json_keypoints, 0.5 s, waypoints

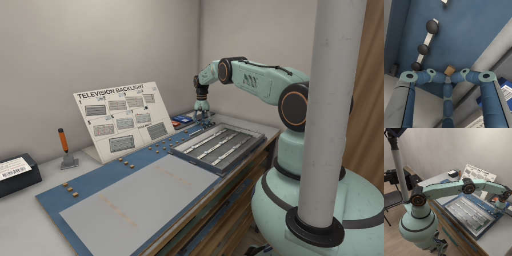R 567 -366 12, -7 0 -100, 100 0 -7, 11, tips 0 -13 132, 12 7 132, -12 7 132. Base. Camera -89 555 440, 58 -72 -37, -78 -63 1
{"arm": {"points": [575.7, -366.0, 132.1, 551.6, -366.2, 13.5, 582.8, -366.3, 11.3], "thumb": [0.0, -13.5, 131.7], "index": [12.1, 6.9, 131.6], "middle": [-11.7, 6.7, 131.6]}, "base": [0.0, 0.0, 0.000]}

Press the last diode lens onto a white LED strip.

{"arm": {"points": [549.7, -339.0, 168.4, 532.3, -339.7, 49.2, 552.3, -339.7, 48.0], "thumb": [0.0, -9.0, 128.7], "index": [3.9, 1.8, 125.8], "middle": [-4.3, 2.6, 126.6]}}
